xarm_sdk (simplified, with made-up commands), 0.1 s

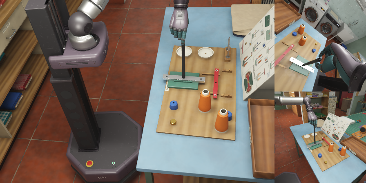R 530 -95 274, 0 2 -100, -17 -98 -2, 13, tips 15 27 124, 16 66 125, 7 44 65, -10 42 58, -22 41 52. Base. Camera 465 -1248 1186, -10 68 -73, 99 3 -11
arm.set_servo_cartesian([530.4, -95.0, 273.5, -179.0, 0.0, -10.0])
arm.set_gripper_position(116)
arm.move_thumb(15.5, 26.9, 124.3)
arm.move_index(15.5, 66.1, 125.3)
arm.move_middle(6.5, 43.8, 64.7)
arm.move_ring(-9.6, 41.8, 57.6)
arm.move_little(-21.9, 40.7, 51.8)
base.move(0.0, 0.0, 0.0)

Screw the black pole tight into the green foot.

arm.set_servo_cartesian([529.4, -95.3, 273.1, -179.8, -0.1, 22.5])
arm.set_gripper_position(127)
arm.move_thumb(15.7, 26.4, 124.2)
arm.move_index(15.3, 67.2, 125.7)
arm.move_middle(6.5, 43.9, 68.7)
arm.move_ring(-9.6, 39.8, 61.6)
arm.move_little(-21.9, 39.7, 54.8)
